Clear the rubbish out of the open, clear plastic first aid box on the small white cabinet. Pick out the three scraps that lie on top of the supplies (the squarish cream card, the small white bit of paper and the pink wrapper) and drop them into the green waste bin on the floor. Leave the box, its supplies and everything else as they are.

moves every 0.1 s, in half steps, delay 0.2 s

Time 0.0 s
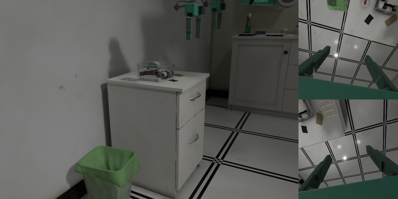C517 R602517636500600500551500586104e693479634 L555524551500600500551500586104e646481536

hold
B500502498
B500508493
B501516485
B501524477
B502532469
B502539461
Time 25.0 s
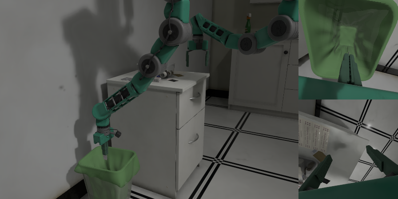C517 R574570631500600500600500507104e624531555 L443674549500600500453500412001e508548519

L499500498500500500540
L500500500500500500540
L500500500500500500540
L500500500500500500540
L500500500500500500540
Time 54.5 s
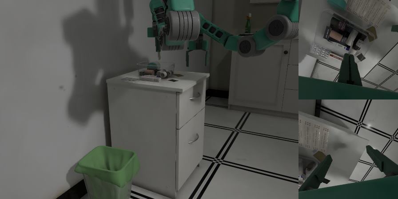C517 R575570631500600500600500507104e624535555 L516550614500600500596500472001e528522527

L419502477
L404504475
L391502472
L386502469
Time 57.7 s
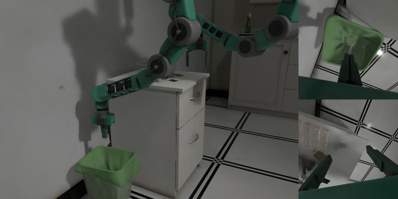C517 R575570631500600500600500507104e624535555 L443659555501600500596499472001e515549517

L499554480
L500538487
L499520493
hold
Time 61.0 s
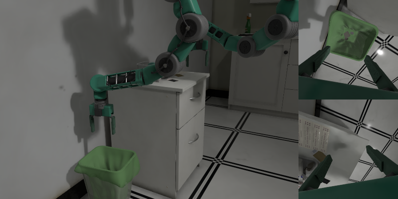C517 R575570631500600500600500507104e624535555 L443637549499600500596501472104e525546511

hold
L500500500
hold
hold
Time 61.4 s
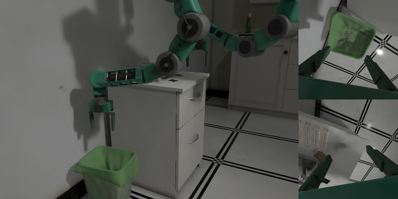C517 R574570631500600500600500507104e624535555 L443634549500600500596500472104e526545511

hold
hold
hold
hold
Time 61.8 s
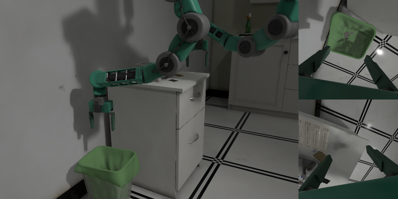C517 R575570631500600500600500507104e624535555 L443634549500600500596500472104e526545511

hold
hold
hold
hold
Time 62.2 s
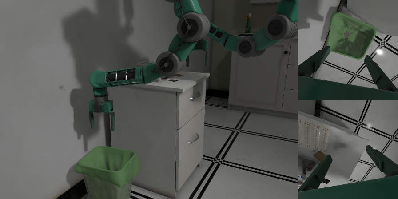C517 R575570631500600500600500507104e624535555 L443634549500600500596500472104e526545511

done
